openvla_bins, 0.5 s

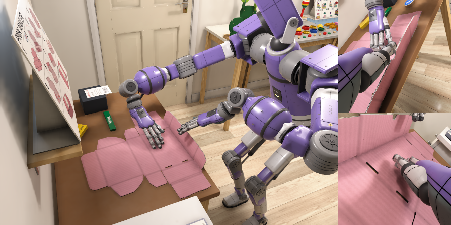R -96 104 1134, -2 84 55, 62 44 -65, 30, tips 55 104 75, 27 142 97, 4 155 100, -18 144 98. L 146 91 1012, 3 82 57, 97 13 -23, 31, tips 56 -104 74, 27 -144 96, 3 -155 100, -18 -145 97. Base. Camera 1538, 2 -81 -59

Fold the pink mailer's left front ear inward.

128 128 128 128 128 128 38 128 128 128 128 129 128 128 127 128 128 128 128 171 167 69 123 179 157 82 128 128 128 128 128 128 128 128 128 128 128 128 128 128 128
